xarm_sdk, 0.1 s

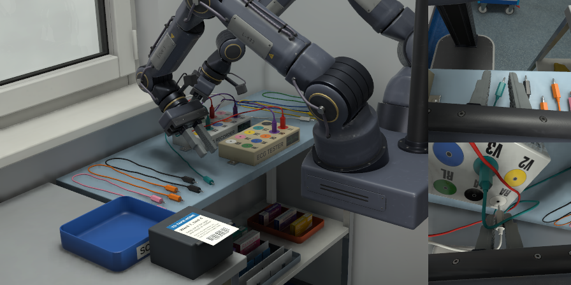R 591 78 86, 48 28 -83, -50 86 0, 13. L 388 238 82, -74 4 -67, 6 100 0, 25. Base. Camera -622 1415 707, 60 -71 -36, -77 -63 -3
right.set_servo_cartesian([590.9, 78.0, 86.0, 179.9, 33.7, -149.8])
right.set_gripper_position(99)
left.set_servo_cartesian([387.9, 238.0, 81.9, -179.7, -48.0, 176.4])
left.set_gripper_position(193)
base.move(0.0, 0.0, 0.0)

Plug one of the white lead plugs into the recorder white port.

right.set_servo_cartesian([591.0, 77.9, 85.6, 180.0, 33.6, -149.8])
right.set_gripper_position(0)
left.set_servo_cartesian([386.9, 239.6, 60.1, -179.9, -54.6, 177.2])
base.move(0.0, 0.1, 0.0)
